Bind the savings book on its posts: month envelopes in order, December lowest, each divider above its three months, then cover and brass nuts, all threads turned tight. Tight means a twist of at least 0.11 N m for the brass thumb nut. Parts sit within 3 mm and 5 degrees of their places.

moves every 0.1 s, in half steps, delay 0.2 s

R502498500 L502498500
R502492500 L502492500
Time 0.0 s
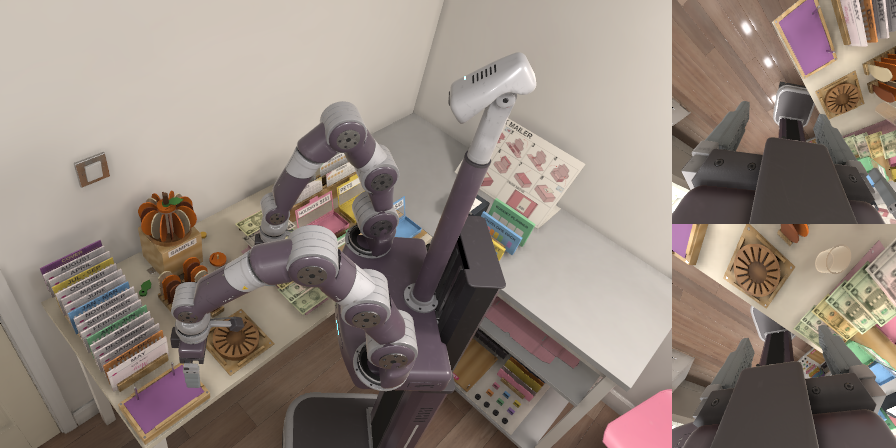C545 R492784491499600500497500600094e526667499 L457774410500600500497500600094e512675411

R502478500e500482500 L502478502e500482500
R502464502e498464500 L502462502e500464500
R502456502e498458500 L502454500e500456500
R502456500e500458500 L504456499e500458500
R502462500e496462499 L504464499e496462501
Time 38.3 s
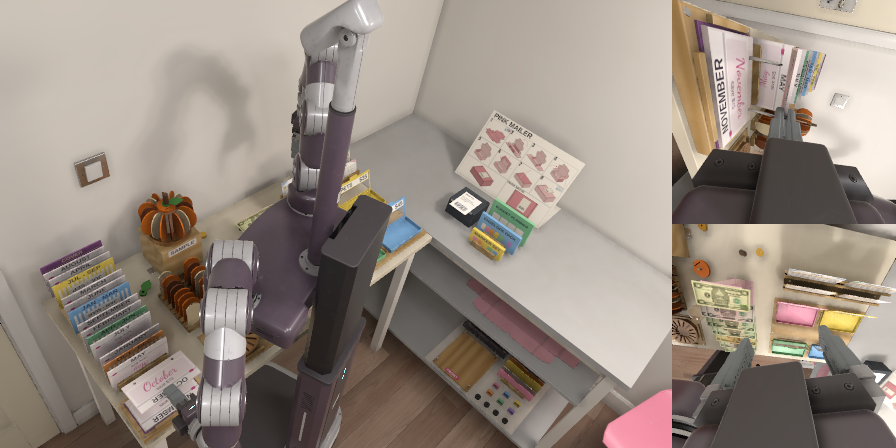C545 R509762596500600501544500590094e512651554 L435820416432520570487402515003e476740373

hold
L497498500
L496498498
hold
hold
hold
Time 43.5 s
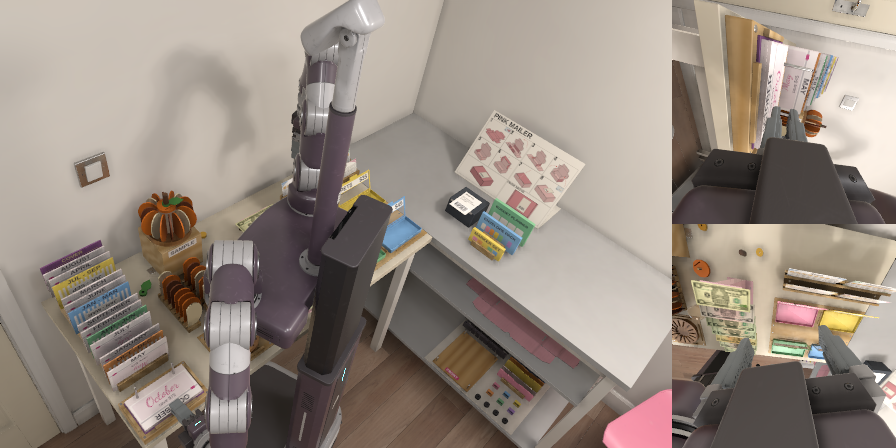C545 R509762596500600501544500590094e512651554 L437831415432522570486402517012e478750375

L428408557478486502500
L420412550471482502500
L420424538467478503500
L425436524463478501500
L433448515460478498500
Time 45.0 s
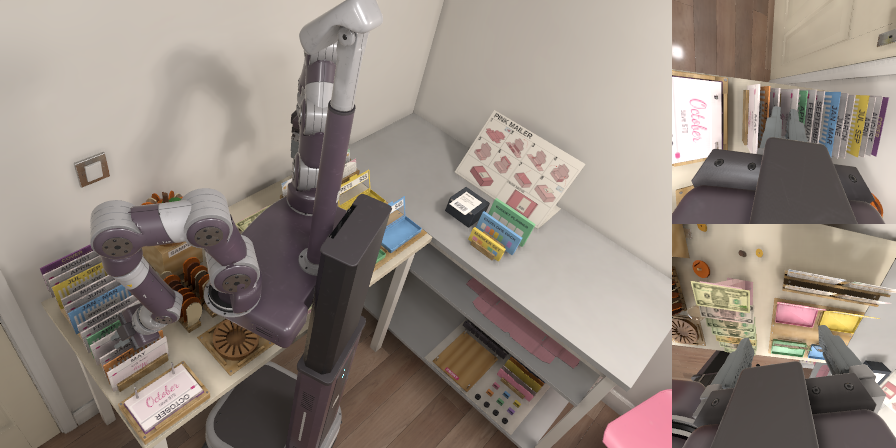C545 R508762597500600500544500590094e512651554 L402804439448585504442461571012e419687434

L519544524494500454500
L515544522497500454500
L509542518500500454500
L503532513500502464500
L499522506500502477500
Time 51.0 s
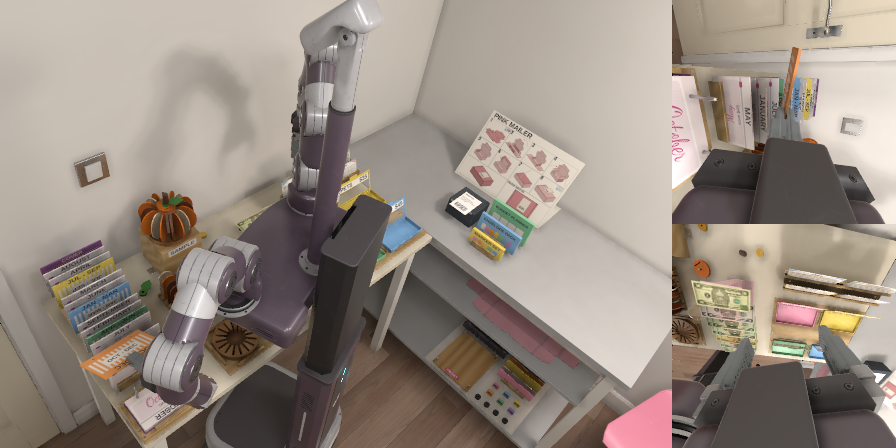C545 R508762596500600500544500590094e512651554 L416804427422531555486407533002e461722376

L570558460521518494500
L556550461513512494500
L534536468506506498500
L514518482
hold
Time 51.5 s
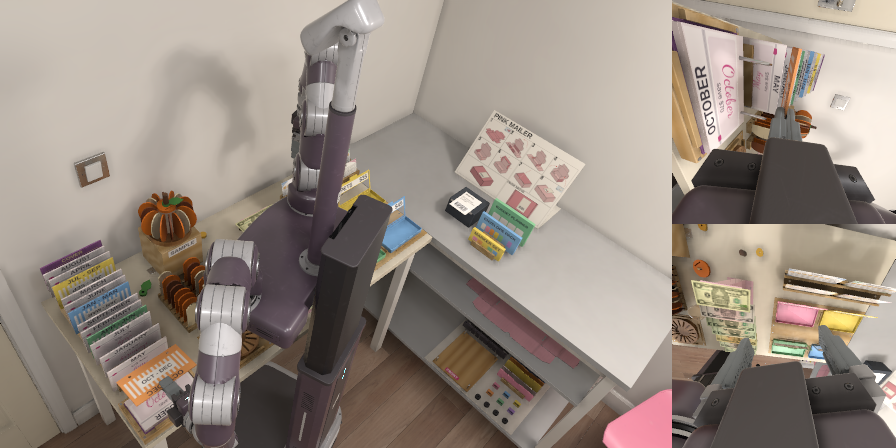C545 R509762596500600500544500590094e512651554 L435818418432521570486402516002e476739372

L499500498
L498500501500500500500
hold
hold
L499504498
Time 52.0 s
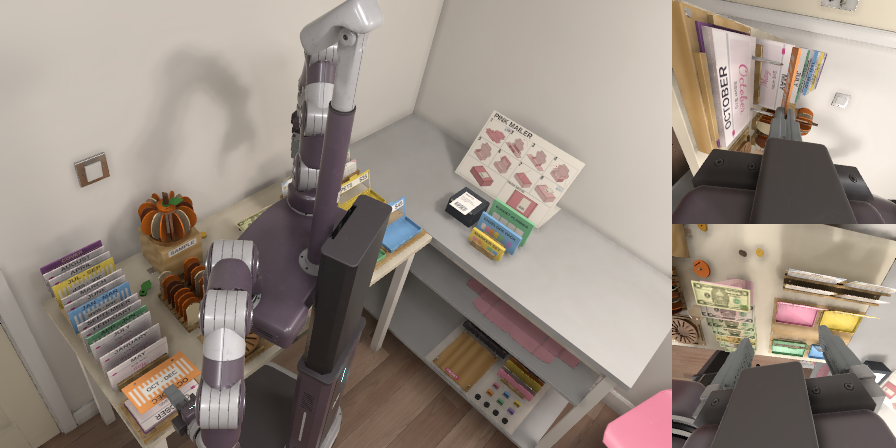C545 R509762596500600500544500590094e512651554 L436820416432521571486402515002e476740372

L497508500
L498510501
L498510501
L498510501
L500510503
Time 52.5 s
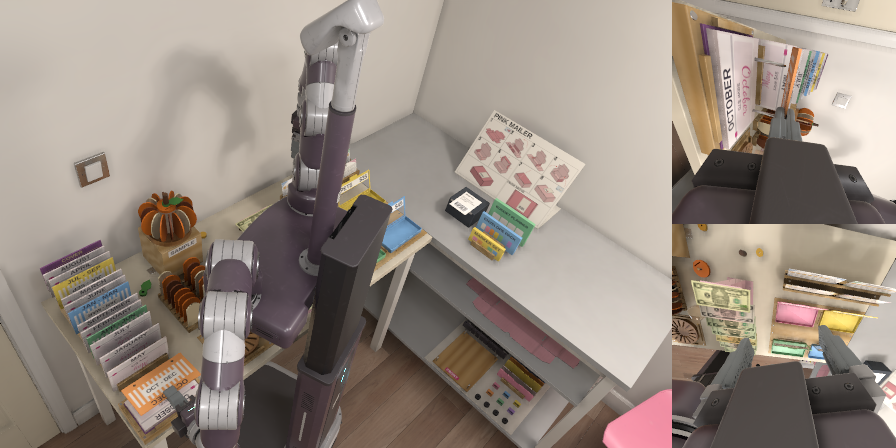C545 R509762596500600501544500590094e512651554 L435822416432520571486402515002e476742372

L500510503
L500510500
L500510500
L500510500
L500510500
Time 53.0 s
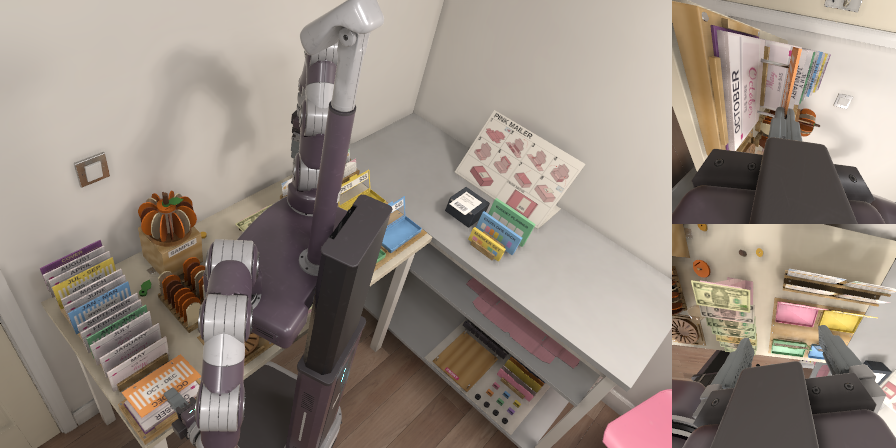C545 R509762596500600500544500590094e512651554 L435825416432520571487402515002e476745373

L500512500
L500512500
L500510500
L500510500
L500510500
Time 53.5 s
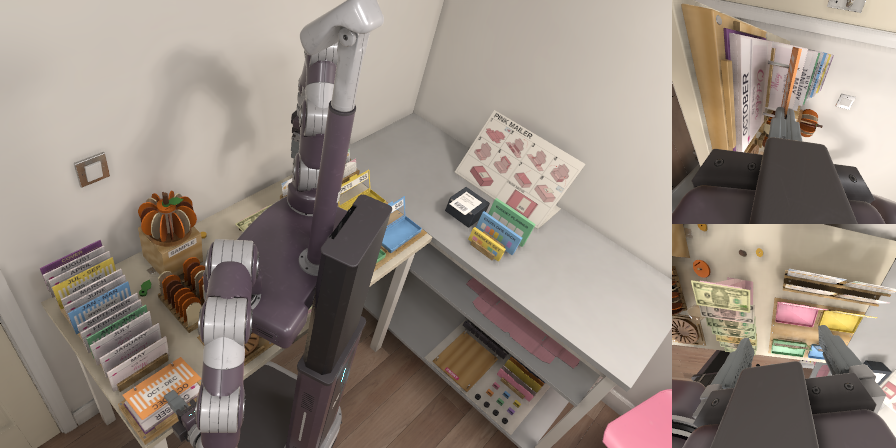C545 R509762596500600500544500590094e512651554 L435828416432520571487402515002e475748373

L500510500
L500510500
L501510502
L501512502
L500510500
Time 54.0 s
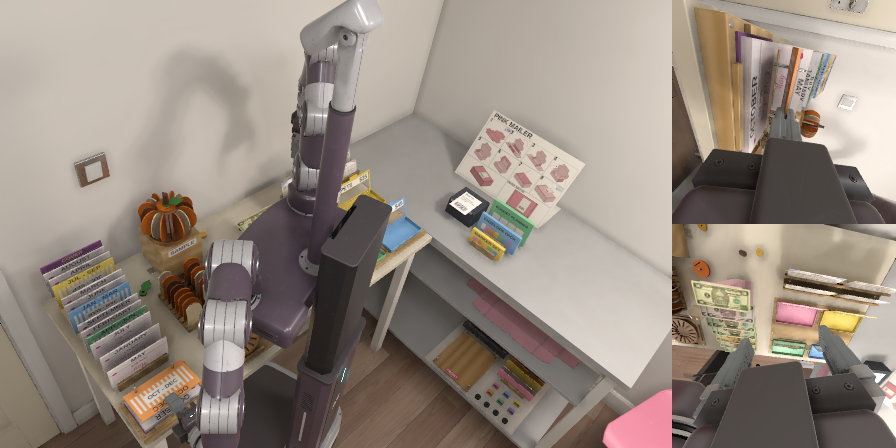C545 R509762596500600500544500590094e512651554 L435831416432520571487402515002e475751374

L500510500
L500510500
L500510500
L500510500
L500508500500500500510
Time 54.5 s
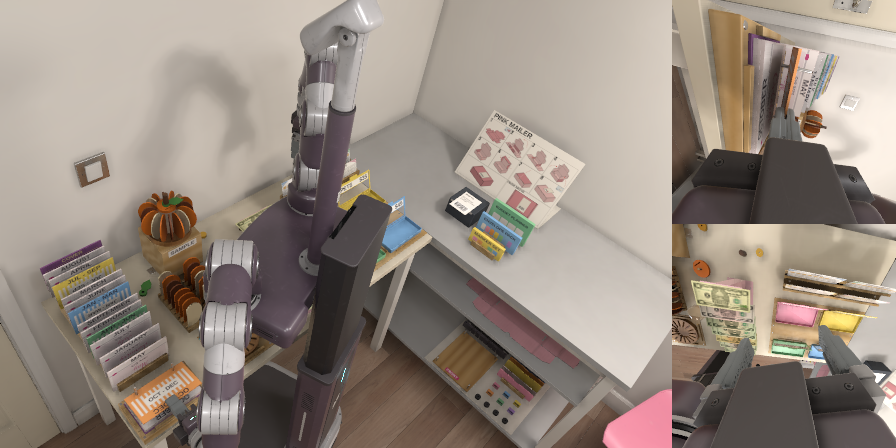C545 R509762596500600500544500590094e512651554 L435834416432520571487402515002e475754375

L500504500
hold
hold
hold
hold
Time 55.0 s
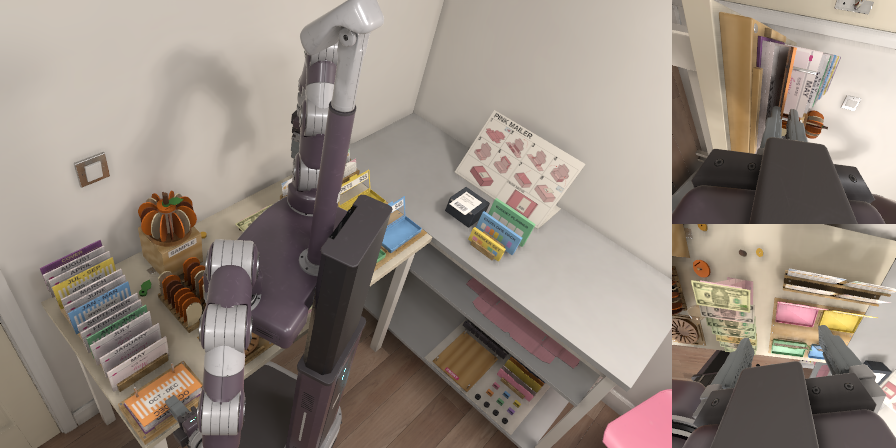C545 R509762596500600501544500590094e512651554 L435836416432520571487402515012e475756375

hold
hold
L498500504
hold
hold
L498498501
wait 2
L506498495
L514496486
L519494479
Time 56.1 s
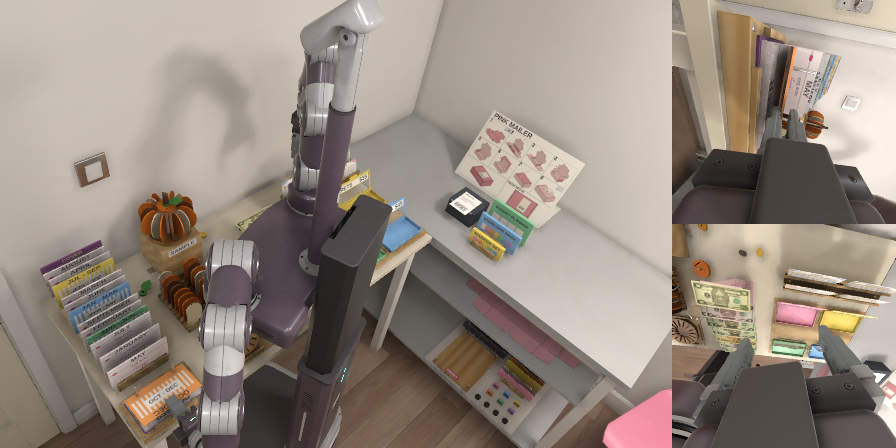C545 R509762596500600501544500590094e512651554 L435836416432520571487402515012e476756375

L519492479
L504478499499500498500
L483462524496498498500
L459440545492496499500
L439422558486492501500
